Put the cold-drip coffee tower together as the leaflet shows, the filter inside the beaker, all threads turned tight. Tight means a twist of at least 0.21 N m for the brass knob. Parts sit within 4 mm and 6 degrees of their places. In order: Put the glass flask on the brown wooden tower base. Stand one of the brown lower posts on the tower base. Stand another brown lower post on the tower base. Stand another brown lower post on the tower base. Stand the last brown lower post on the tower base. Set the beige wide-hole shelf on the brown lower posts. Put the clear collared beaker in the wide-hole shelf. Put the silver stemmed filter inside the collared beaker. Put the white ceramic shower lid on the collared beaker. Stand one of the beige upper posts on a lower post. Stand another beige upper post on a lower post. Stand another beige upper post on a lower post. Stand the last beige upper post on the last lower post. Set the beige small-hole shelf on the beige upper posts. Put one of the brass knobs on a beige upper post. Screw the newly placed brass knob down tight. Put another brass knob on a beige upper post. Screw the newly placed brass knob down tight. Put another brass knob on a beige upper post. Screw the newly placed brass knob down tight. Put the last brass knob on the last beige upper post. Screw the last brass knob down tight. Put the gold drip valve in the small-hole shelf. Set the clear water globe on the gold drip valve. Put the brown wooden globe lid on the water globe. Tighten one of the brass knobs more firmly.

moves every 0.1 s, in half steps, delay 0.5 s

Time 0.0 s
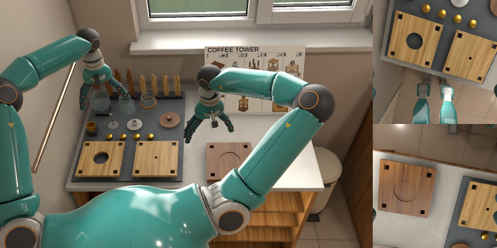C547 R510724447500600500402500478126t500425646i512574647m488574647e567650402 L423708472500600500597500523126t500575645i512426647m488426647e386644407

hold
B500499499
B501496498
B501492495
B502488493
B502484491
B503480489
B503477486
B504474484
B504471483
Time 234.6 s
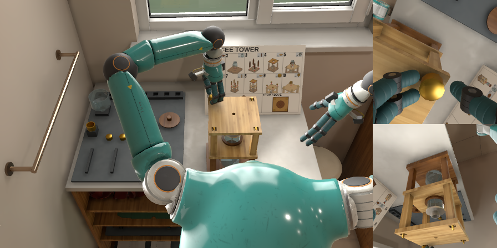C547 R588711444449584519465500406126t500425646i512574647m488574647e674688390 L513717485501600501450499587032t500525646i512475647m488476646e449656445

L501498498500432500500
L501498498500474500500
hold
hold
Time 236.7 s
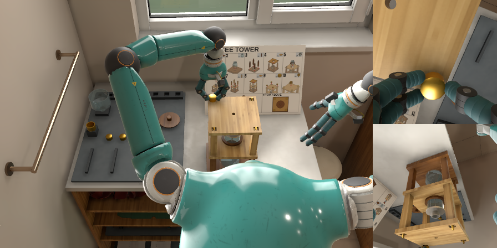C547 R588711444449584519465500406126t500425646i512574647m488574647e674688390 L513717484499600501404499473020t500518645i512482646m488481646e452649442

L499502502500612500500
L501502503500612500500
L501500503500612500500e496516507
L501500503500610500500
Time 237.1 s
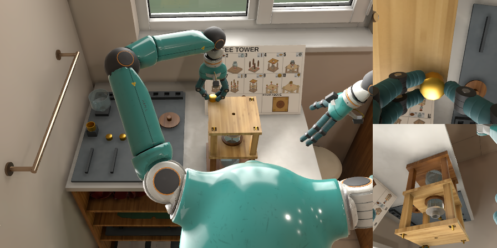C547 R588711444449584519465500406126t500425646i512574647m488574647e674688390 L513717484500600501400499506019t500518645i512482646m488482646e452650442

L501502503500610500500
L502502501500610500500
L502500501500612500500
L502500501500612500500e499512506
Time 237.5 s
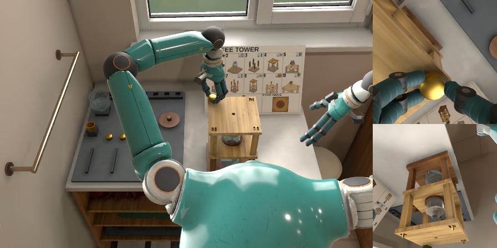C547 R588711444449584519465500406126t500425646i512574647m488574647e674688390 L513717484501600501437500578019t500518645i512482646m488482646e449655445

L502502501501610498500
L503500499501612498500
L500500500502612501500
L500502500502612501500
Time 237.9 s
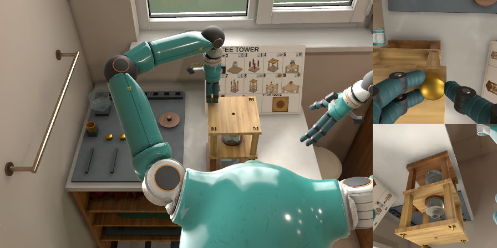C547 R588711444449584519465500406126t500425646i512574647m488574647e674688390 L513717485501600500515500599019t500518645i512482646m488482646e449659446

L501502498500612500500e501512505
L501500498500612500500
L501500498500610500500
L501502498500610500500
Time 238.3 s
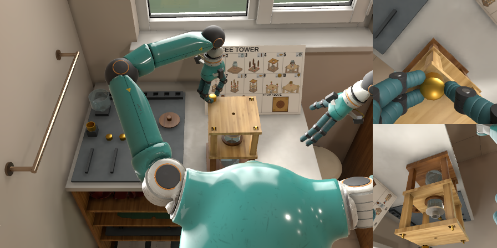C547 R588711444449584519465500406126t500425646i512574647m488574647e674688390 L514717485501600499583499555019t500518645i512482646m488482646e449663448

L499502497500612500500e501510503
L498500499500612500500
L498500499500610500500
L498502499500610500500
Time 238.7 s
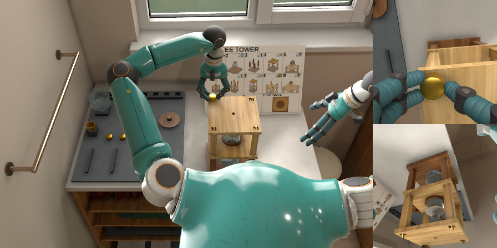C547 R588711444449584519465500406126t500425646i512574647m488574647e674688390 L514717484500600499597500475019t500518645i512482646m488482646e449666449

L498502499500610500500
L498500499500612500500e498508503
L497500501500612500500
L497500501500604500500
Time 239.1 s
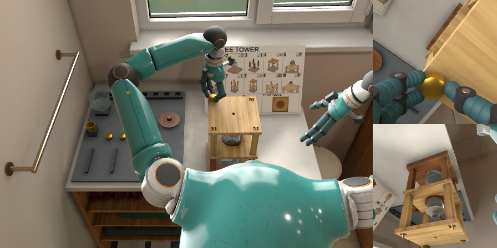C547 R588711444449584519465500406126t500425646i512574647m488574647e674688390 L514717484499600499547500412019t500518645i512482646m488482646e449669450

L500500500500564500500
L500498500500516500500t500492497i500507498m500506498
L500498500500454500500t500497499i500502499m500502499
L502498501500404500500t500501500i500499500m500499500
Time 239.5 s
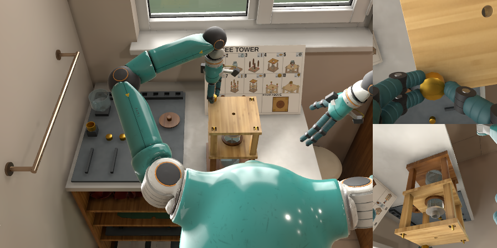C547 R588711444449584519465500406126t500425646i512574647m488574647e674688390 L514717484499600500467500406019t500518645i512482646m488482646e448672451

L502498501500384500500t500502500i500498500m500498500e503480495
L503500499500382500500t500503500i500497500m500497500
L502500501500382500500t500503500i500496500m500496500
L501502503500380500500i500497500m500498500
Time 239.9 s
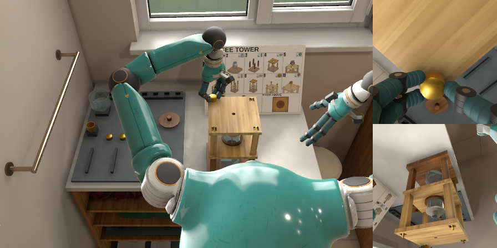C547 R588711444449584519465500406126t500425646i512574647m488574647e674688390 L513717484499600500427500432019t500518645i512482646m488482646e448674452

L501500503500380500500t500502500m500499500
L502500501500382500500t500502500i500499500m500499500e501482494
L502500501500380500500t500502500
L501500503500380500500t500502500i500499500
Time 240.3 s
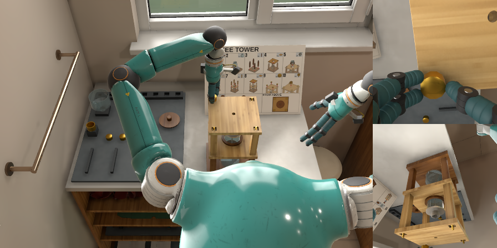C547 R588711444449584519465500406126t500425646i512574647m488574647e674688390 L514717484499600500497500400024t500521645i512480646m488479646e448670451

L499502502500382500500
L499500502500380500500m500499500e498480492
L497498501500380500500
L497500501500380500500
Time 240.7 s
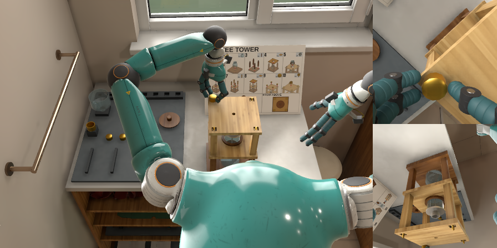C547 R588711444449584519465500406126t500425646i512574647m488574647e674688390 L514717484499600499576500435029t500523645i512477646m488477646e449668450

L497500501500382500500
L499500502500382500500e502478489
L498500499500380500500
L498498499500380500500
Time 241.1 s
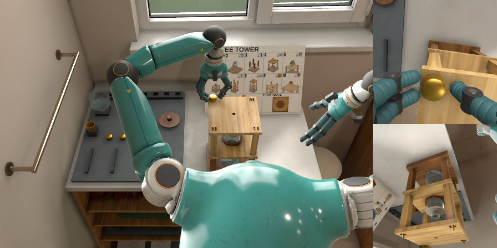C547 R588711444449584519465500406126t500425646i512574647m488574647e674688390 L514717485500600499598500519032t500525645i512476646m488476646e449664449

L498502499500380500500
L498500499500382500500
L498500499500382500500e504476489
L499500497500380500500
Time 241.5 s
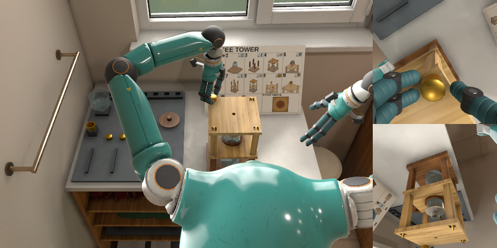C547 R588711444449584519465500406126t500425646i512574647m488574647e674688390 L514717485501600500546500589032t500525645i512476646m488476646e449660447

L500500496500380500500
L501500498500380500500
L501500498500380500500
L501500498500390500500e512476488
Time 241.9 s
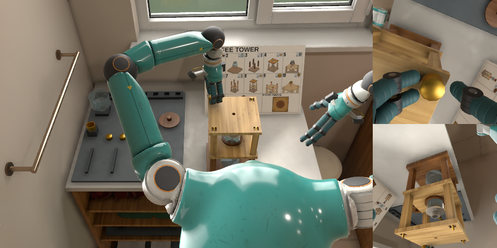C547 R588711444449584519465500406126t500425646i512574647m488574647e674688390 L513717484501600501460500592032t500525645i512476646m488476646e449656445

L500500500500430500500
hold
L500502500498496499500
hold
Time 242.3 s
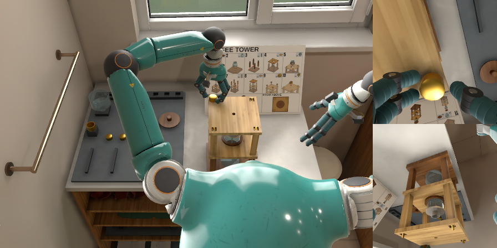C547 R588711444449584519465500406126t500425646i512574647m488574647e674688390 L513717484500600501403499525032t500525645i512476646m488476646e451652443

hold
Lt500498500i500503500m500503500
L499498497i500501500m500501500
Li500502500m500502500
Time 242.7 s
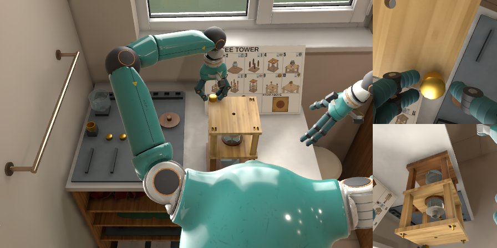C547 R588711444449584519465500406126t500425646i512574647m488574647e674688390 L513717484499600501404499473032t500525645i512476646m488476646e453648442

Lt500496500i500504500m500504500
hold
Lt500496500i500504500m500504500
Lt500496500i500504500m500504500
Lt500501500i500504500m500499500
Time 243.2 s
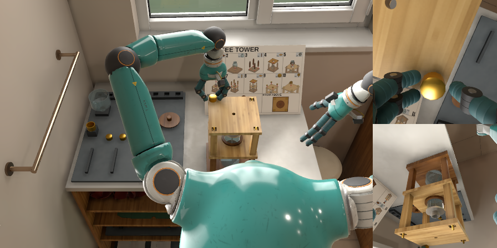C547 R588711444449584519465500406126t500425646i512574647m488574647e674688390 L513717484500600501404500472030t500524645i512477646m488477646e452648442

Lt500499500i500501500m500501500
Lt500494498i500503499m500504499
Lt500490497i500505498m500507498
L500502500500508500500t500492497m500506498
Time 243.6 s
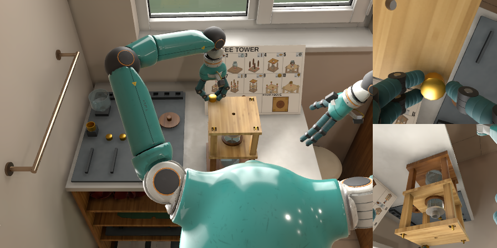C547 R588711444449584519465500406126t500425646i512574647m488574647e674688390 L513717484500600501404500473022t500520645i512481646m488480647e452648442

L499502502500550500500i500506498m500507498
L499502502500594500500
L498502503500616500500t500492497i500506498
L499502502502620501500m500507498
L501500503502618501500t500491497i500507498m500508498e493516508
L501500503500620500500t500489496i500508497m500509497
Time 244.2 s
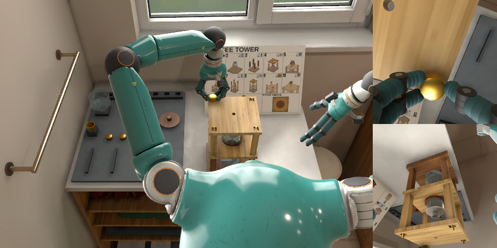C547 R588711444449584519465500406126t500425646i512574647m488574647e674688390 L513717484500600501402500479020t500518645i512482646m488481646e452649442

L501502503500620500500
L501500503500620500500
L501500503500618500500e498518508
L502502501500620500500
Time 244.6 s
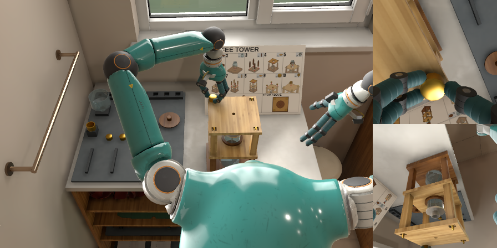C547 R588711444449584519465500406126t500425646i512574647m488574647e674688390 L513717484500600501420499560019t500518645i512483646m488481646e450653444

L502500501500620500500
L502500501500620500500e500516507
L503500499500620500500
L501500498500620500500
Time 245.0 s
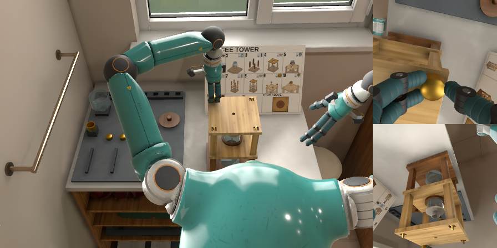C547 R588711444449584519465500406126t500425646i512574647m488574647e674688390 L513717485501600500497500600019t500518645i512483646m488481646e449658446

L501502498501620498500
L501500498501620498500e500512504
L501500498500620500500
L501500498502618501500
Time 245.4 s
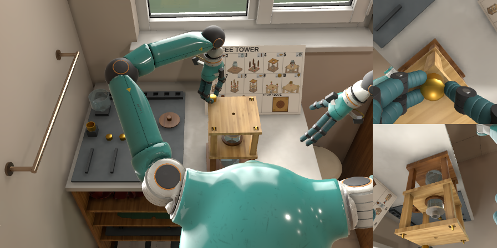C547 R588711444449584519465500406126t500425646i512574647m488574647e674688390 L514717485501600499576500565019t500518645i512483646m488481646e449662448

L501502498500618500500
L498500499500620500500
L498500499500620500500e498510503
L498500499500620500500
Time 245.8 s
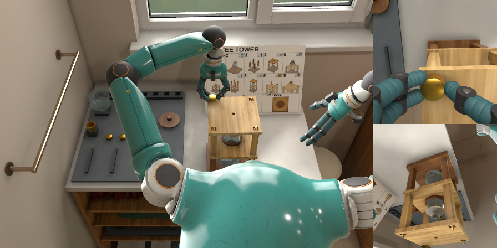C547 R588711444449584519465500406126t500425646i512574647m488574647e674688390 L514717484500600499598499481019t500518645i512483646m488481646e449665449

L498500499500618500500
L498502499500618500500
L498502499500620500500e497510501
L497500501500612500500
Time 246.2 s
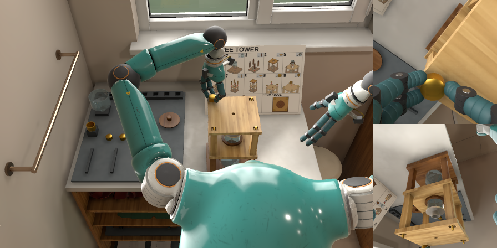C547 R588711444449584519465500406126t500425646i512574647m488574647e674688390 L514718484499600499546500411019t500518645i512483646m488481646e449669451

L497500501500570500500
L500498500500518500500t500492497i500505498m500507498
L500498500500454500500t500497499i500502499m500502499
L503498499500404500500t500501500i500499500m500499500
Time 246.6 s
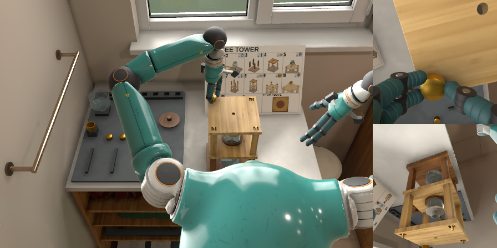C547 R588711444449584519465500406126t500425646i512574647m488574647e674688390 L514718484499600500460500408019t500518645i512483646m488481646e448672451

L503500499500386500500t500502500i500498500m500498500
L502500501500382500500t500503500i500497500m500497500e502482497
L501500503500380500500t500503500i500497500m500497500
L502500501500378500500i500497500
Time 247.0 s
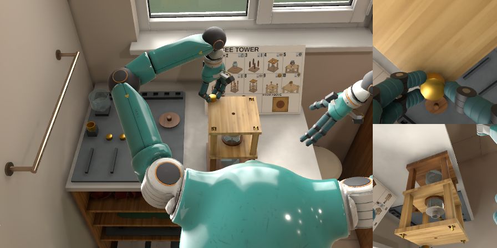C547 R588711444449584519465500406126t500425646i512574647m488574647e674688390 L513717484499600500431500428019t500518645i512483646m488481646e448673452

L502500501500380500500t500502500i500497500
L501500503500380500500t500502500m500499500e500482493
L499500502500380500500i500498500
L499500502500380500500t500502500m500499500
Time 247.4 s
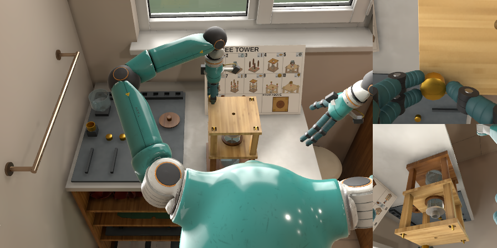C547 R588711444449584519465500406126t500425646i512574647m488574647e674688390 L514717484499600500508500400025t500521645i512480646m488478646e449671451

L499500502500380500500
L499500502500382500500e498482492
L499500502500380500500
L499500502500380500500
